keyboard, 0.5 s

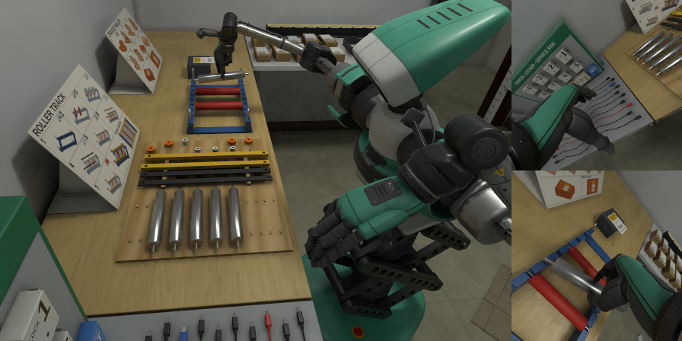R -115 558 1322, 6 99 -16, -33 17 93, 14, tips 15 26 124, 15 66 126, 7 45 62, -10 43 56, -22 42 51. L 160 408 342, 0 100 0, 99 0 11, 96, tips 15 12 123, 21 -106 124, 4 -106 125, -13 -107 122, -28 -104 102. Base. Camera 710, 3 62 78, 100 -4 0

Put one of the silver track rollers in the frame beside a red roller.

R> a20 f37 w98 k2 e12 x14
